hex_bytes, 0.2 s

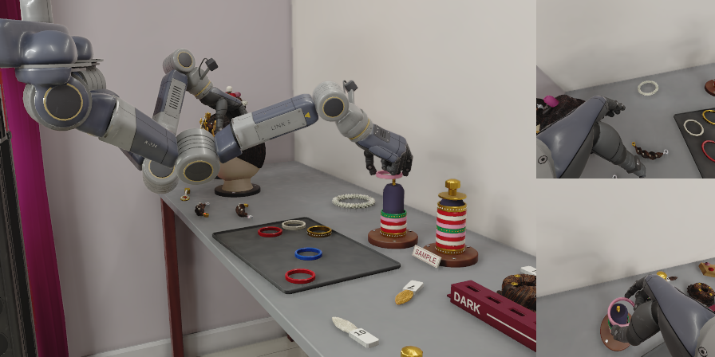R 263 279 1264, 13 85 52, 97 1 -25, 36, tips 16 12 124, 15 82 125, 6 44 68, -10 41 60, -22 40 55. L -93 228 1547, 23 94 -26, -75 0 -66, 96, tips 15 12 123, 21 -106 124, 4 -106 125, -13 -107 122, -28 -104 102. Base. Camera 1209, -1 22 97, 100 3 0

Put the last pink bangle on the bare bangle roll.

85588383B80A7FF7EEC74800800800800800800800800800800800800800800800800800800800800800000800800800800800800800800800800800800800800800800800800
